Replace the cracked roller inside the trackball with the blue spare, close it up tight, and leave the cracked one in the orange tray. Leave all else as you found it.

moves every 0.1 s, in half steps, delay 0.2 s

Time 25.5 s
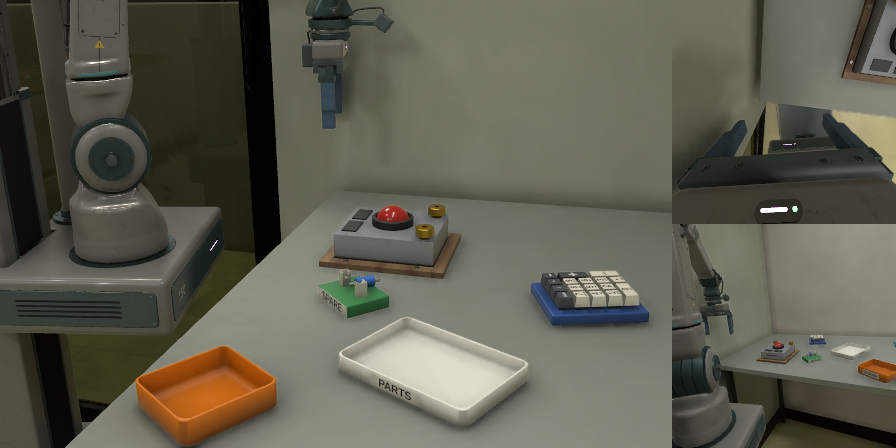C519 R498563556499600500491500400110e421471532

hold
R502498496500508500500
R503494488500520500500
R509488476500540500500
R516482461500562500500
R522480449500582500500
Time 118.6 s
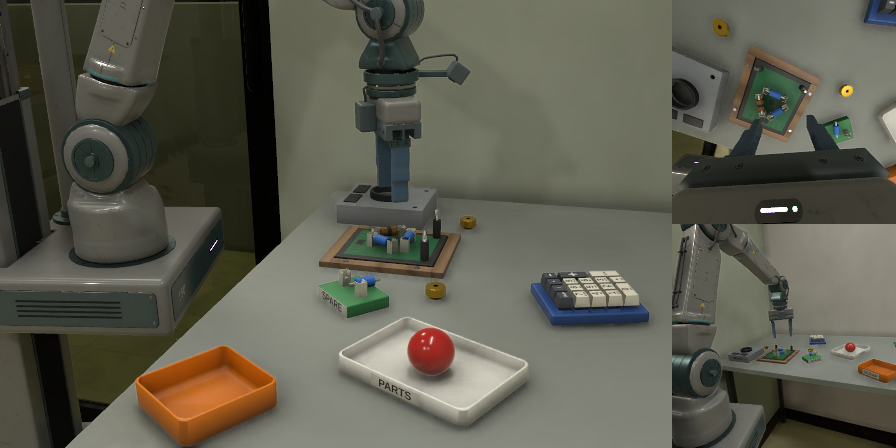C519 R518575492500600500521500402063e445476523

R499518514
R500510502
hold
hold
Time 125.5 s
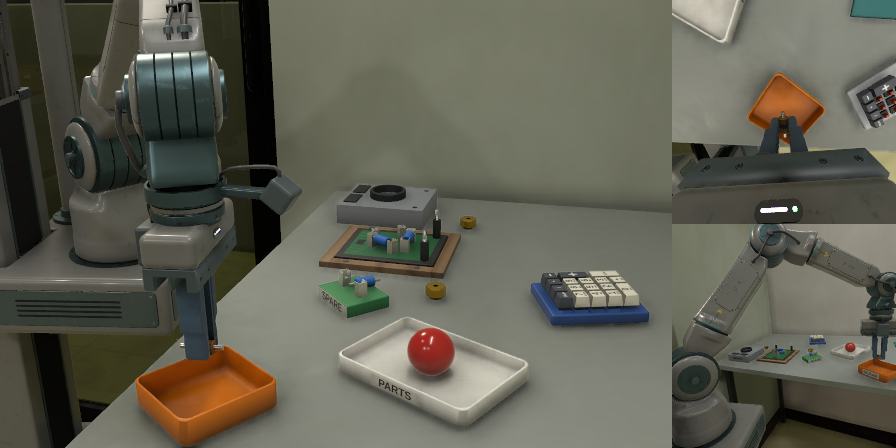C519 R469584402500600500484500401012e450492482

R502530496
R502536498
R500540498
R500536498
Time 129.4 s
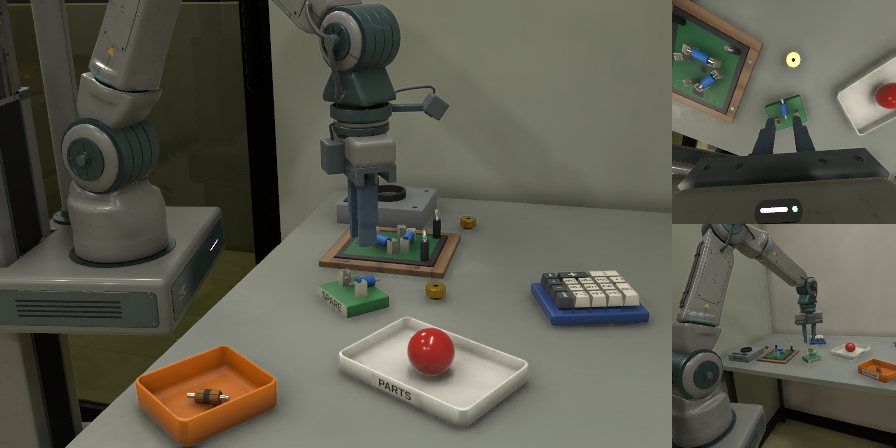C519 R508580459500600500526500404024e450479512

hold
hold
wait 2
R500506498500496500497
R500514498500494500500
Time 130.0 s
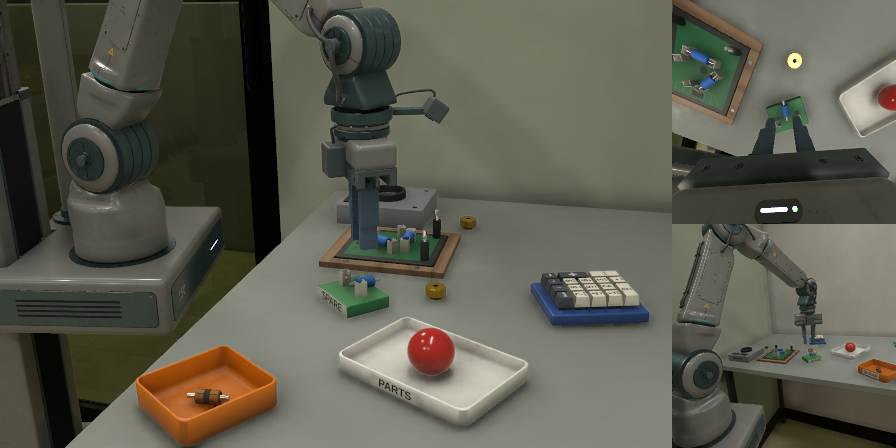C519 R508580459500600500526500403024e451480512

R502526500500490500500
R502534500500486500500
R502540498500484500500
R502540498500486500500
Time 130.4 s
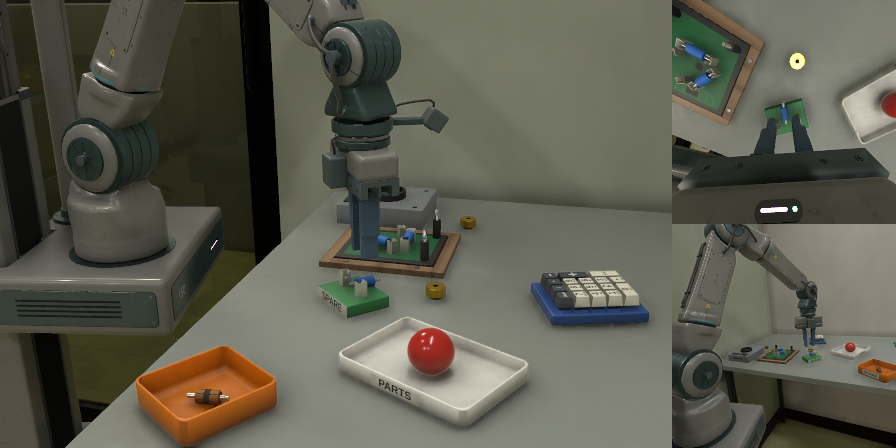C519 R508584459500600500532500405021e452480511

R502534500500492500500
R500524500
R500514500e510506504
R500510500
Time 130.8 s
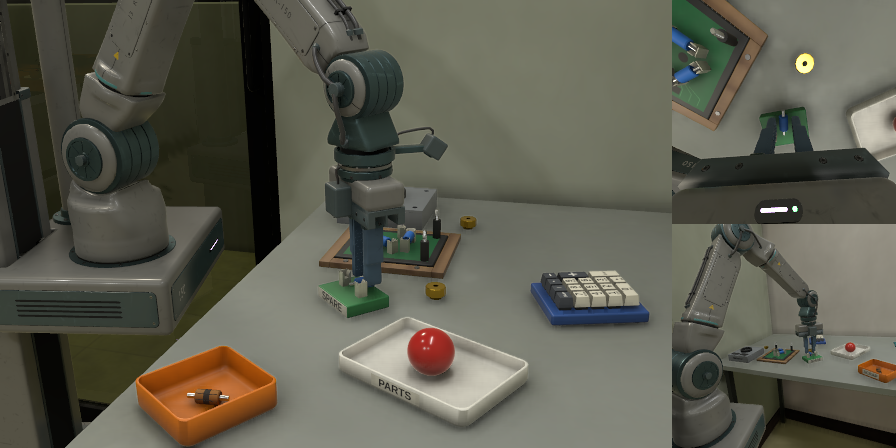C519 R508592459500600500539501408021e455483508

hold
hold
hold
hold
hold
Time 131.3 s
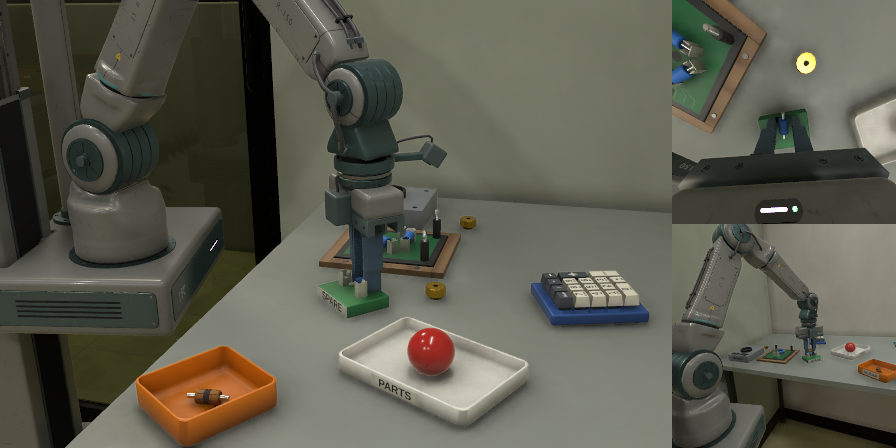C519 R508594459500600500539500408021e457484508

R500500500500498500497
hold
R500500500500500500497
R500500500500500500497
R500500500500500500497
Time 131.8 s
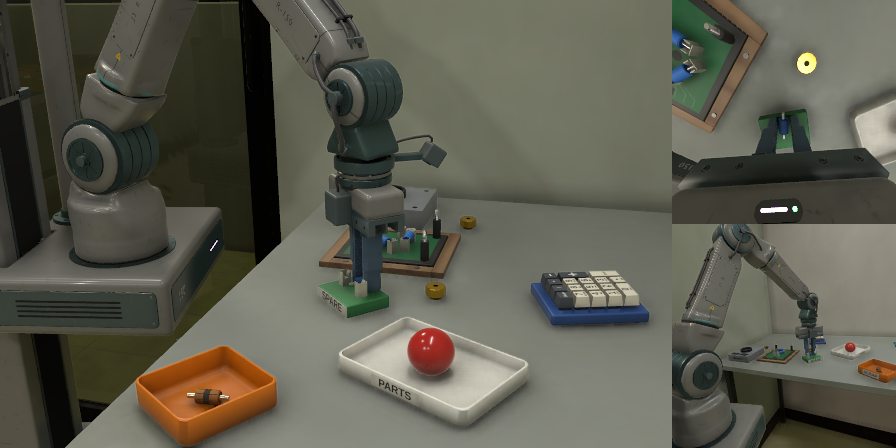C519 R508594459500600500540500408017e457484508

R500500500500500500497
R500500500500500500497
hold
R500498500
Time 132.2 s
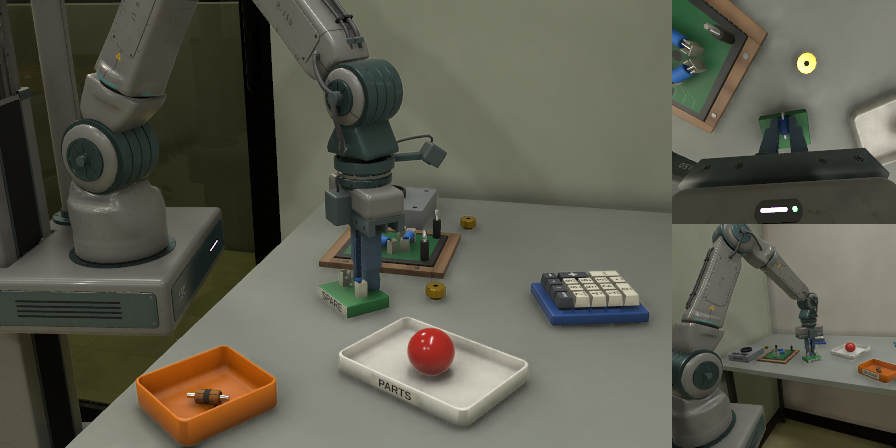C519 R508594459500600500540500408012e457484508

R500494500500500500497
R500486502
R500474504500502500500
R503458512
R505442526500504500500
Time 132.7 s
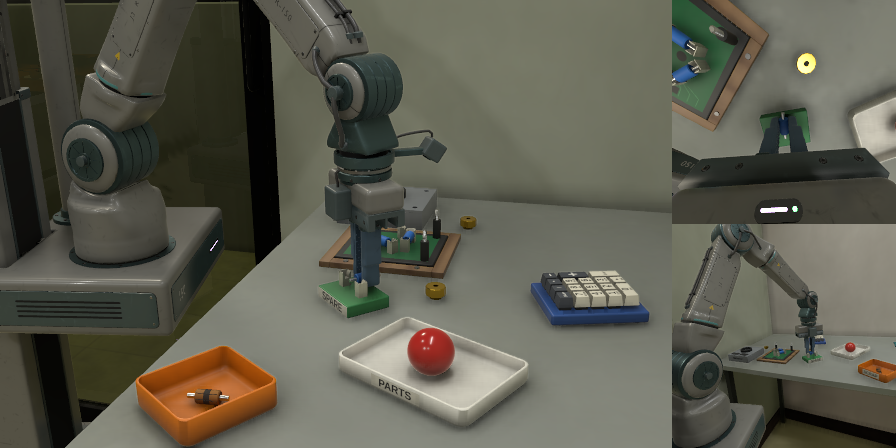C519 R508593459500600500540500408012e456483509

R510436546500508500500
R513438565500510500500
R518450581500510500500
R520466591500512500500
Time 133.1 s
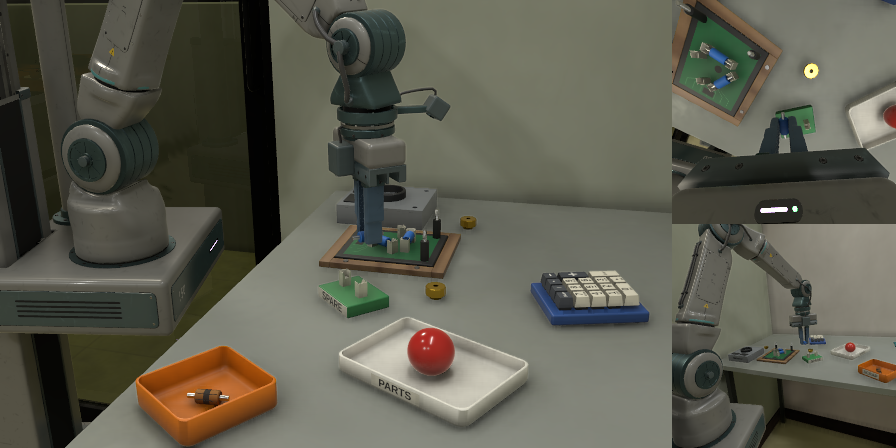C519 R510581465500600500537500407012e450479514

R523486597500512500500
R521500599500512500500
R518518589502510500500
R518538573502508500500
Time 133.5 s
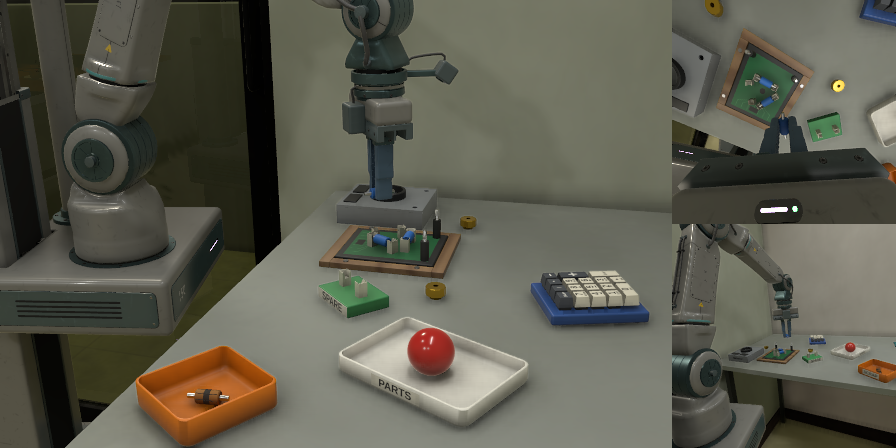C519 R515574487500600500528499404012e444476521

R512550549502506500500
R507554528
R503544512500502500500
R500526504
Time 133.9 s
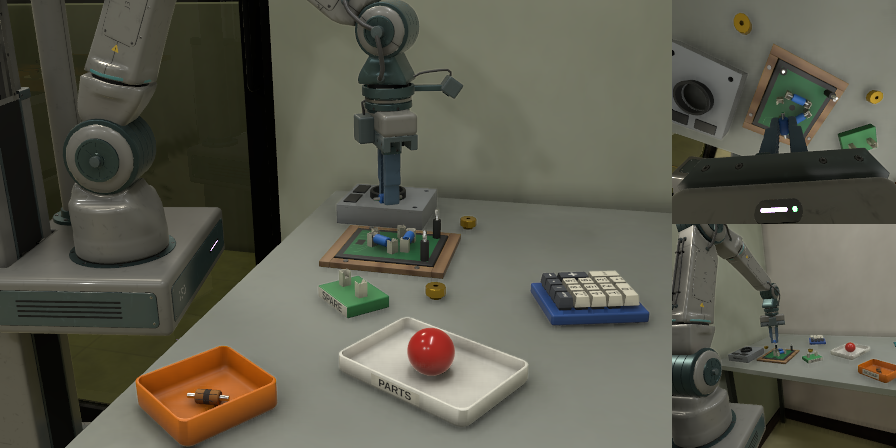C519 R518582501500600500522500402012e446476525

R500512500
hold
hold
hold
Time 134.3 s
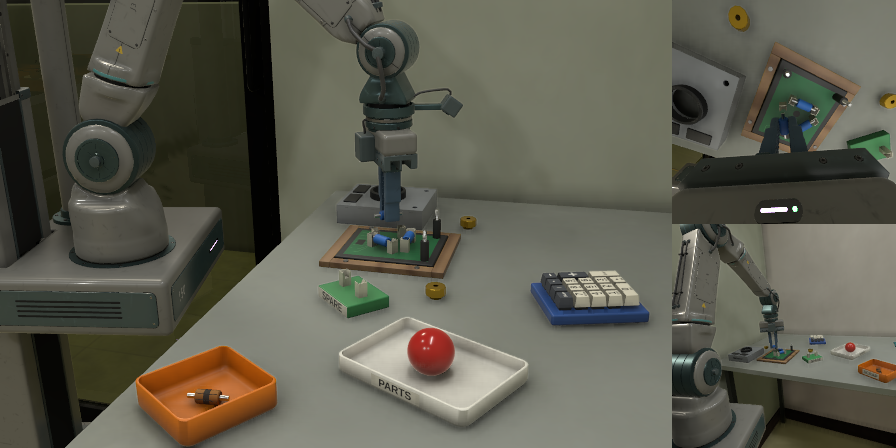C519 R518587501500600500521500402012e450478525

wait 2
R500502500
R500506500
R500512500
R498516500
R498518500
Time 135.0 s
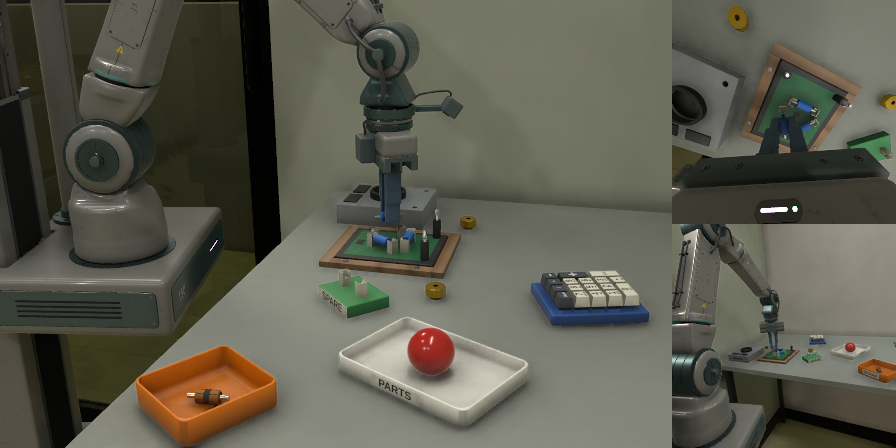C519 R518588501500600500521500402012e450478525

R500516500
R500514500
R500512500
R500510500
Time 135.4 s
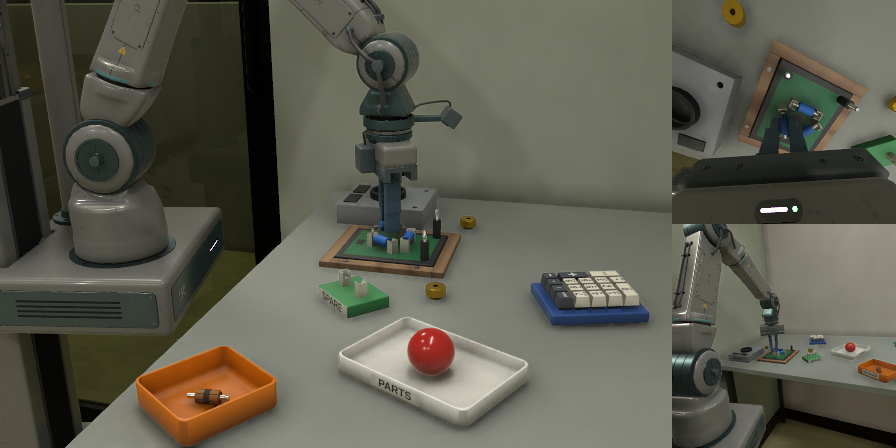C519 R518591501500600500521500402012e452479525

R500506500
hold
hold
hold
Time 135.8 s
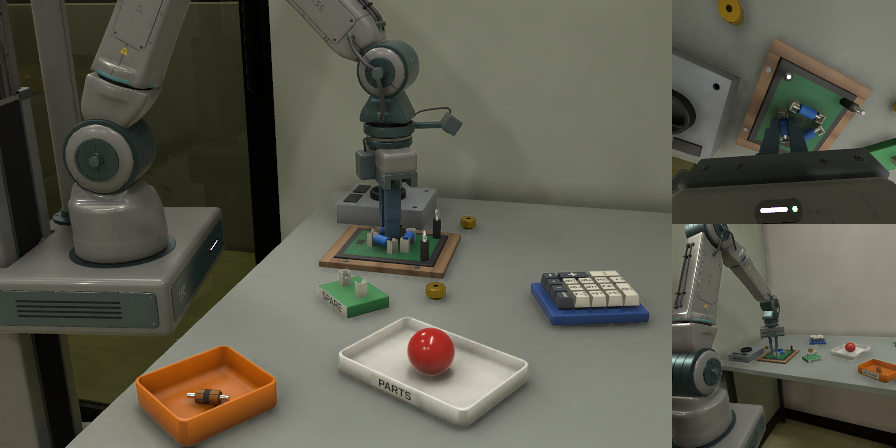C519 R518594501500600500521500402012e453479525

hold
hold
R500502500500500500512
hold
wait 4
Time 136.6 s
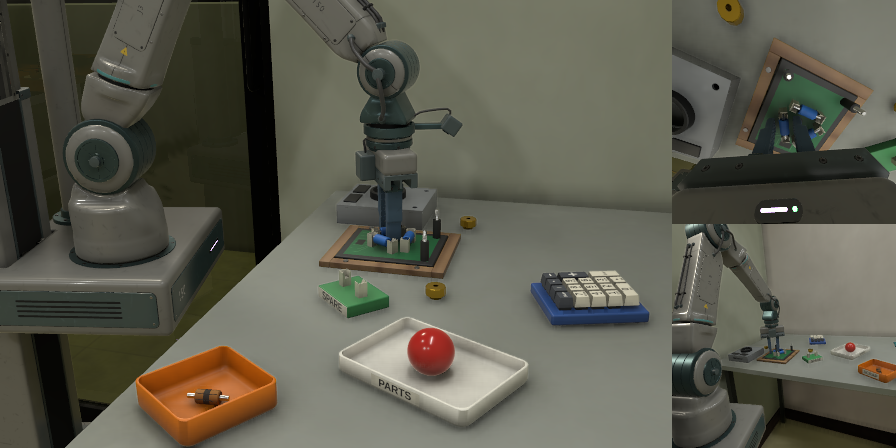C519 R518594501500600500521500402024e453479525

R500488500
R500472498
R500450496
R500434492
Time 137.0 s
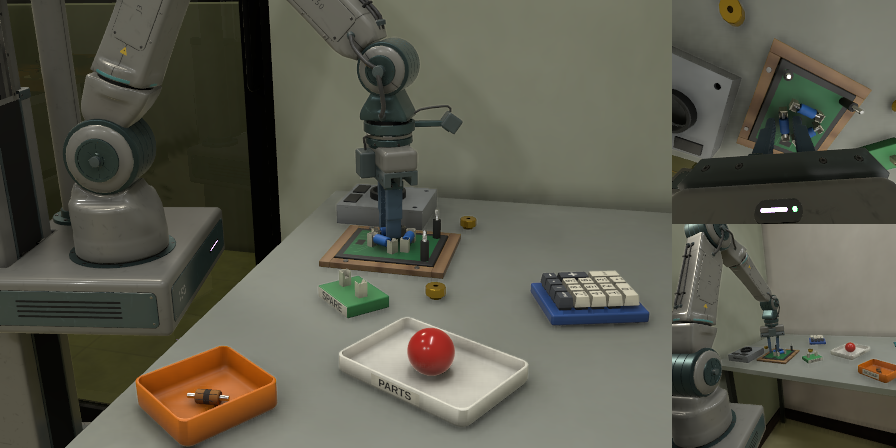C519 R518592501500600500521500402024e453479525

R501430478
R502438456
R503456430500502500500
R504474412500504500500
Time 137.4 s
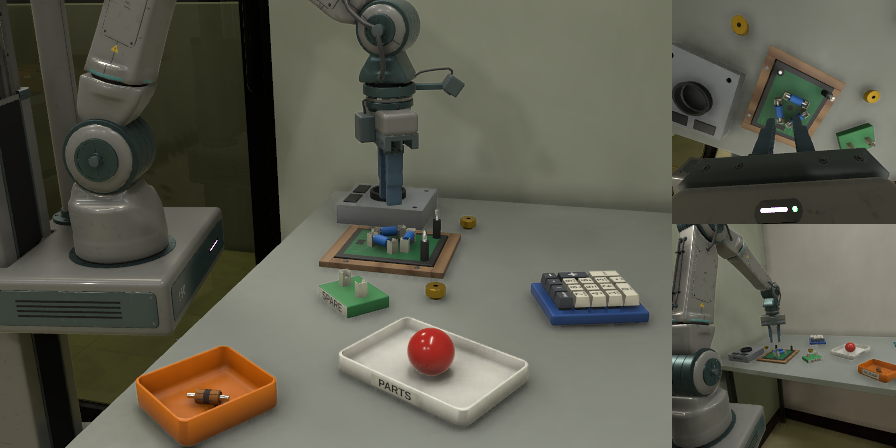C519 R518578498500600500521500402024e446477525

R505486402
R507492398500504500500
R507496396500504500500
R507498396500504500500
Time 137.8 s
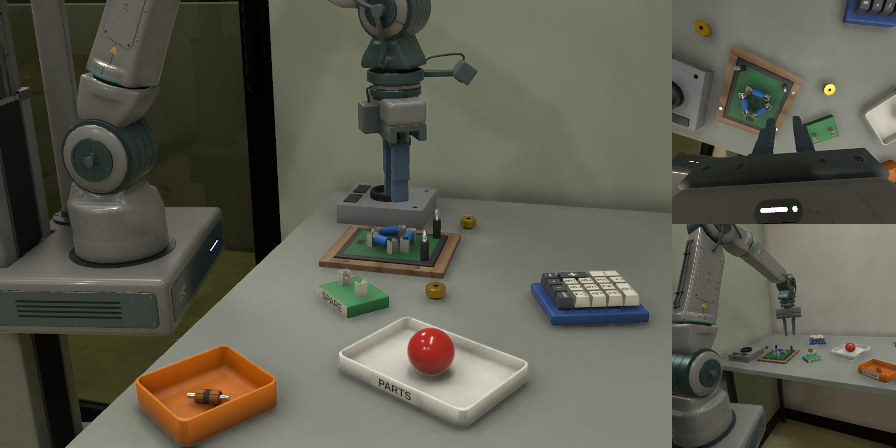C519 R519573478500600500519500402024e449478520

R507500396498504500500
R505502398498504500500
R505504398500504500500
R505504396500504500500
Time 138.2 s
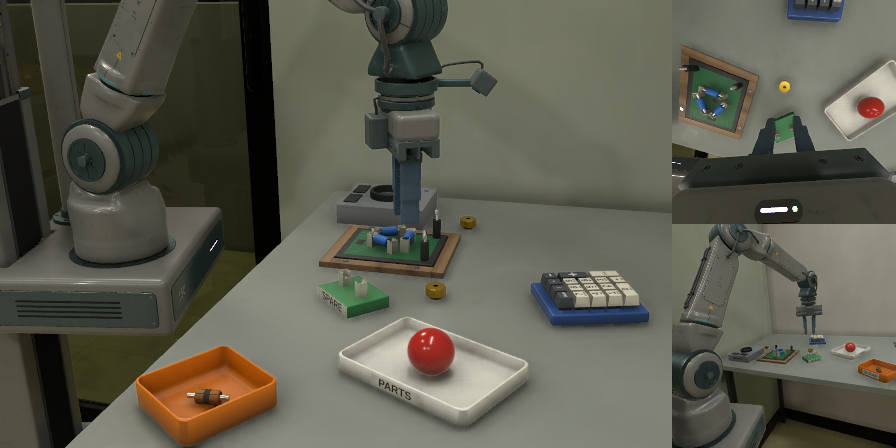C519 R521573455500600500516500401024e457483511

R507506396e539544446
R507510398498504500500
R507514404
R504518410500504498500
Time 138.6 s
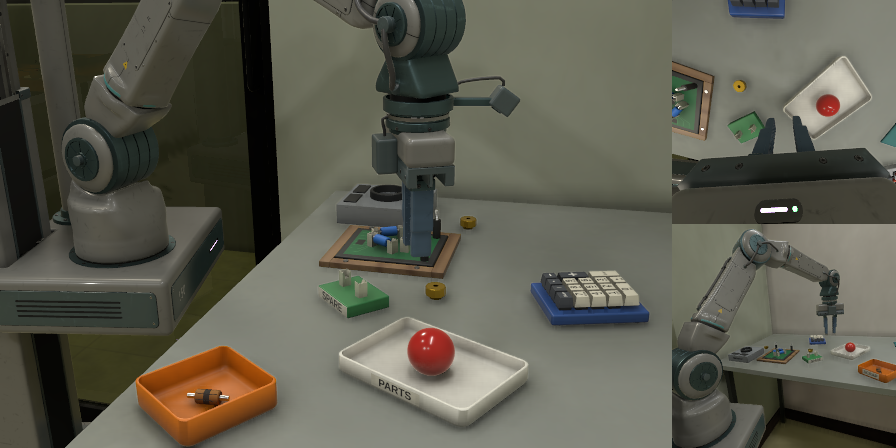C519 R521574435500600501514501401024e465491498

R503522430
R504524452498502500500
R503518476
R502512492
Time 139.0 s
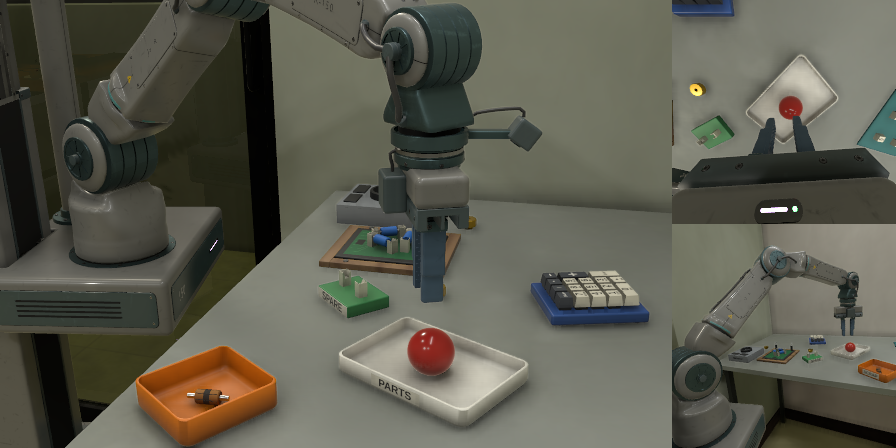C519 R522578416500600501511501401024e470503485

R500504498
hold
hold
hold
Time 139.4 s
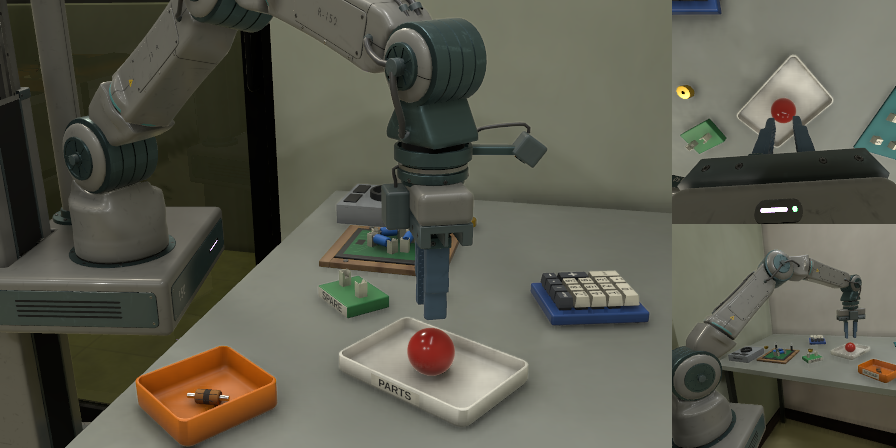C519 R523581413500600500511500401024e471505483

hold
R500506500500500500540
R500514500
R500524502
R502532502
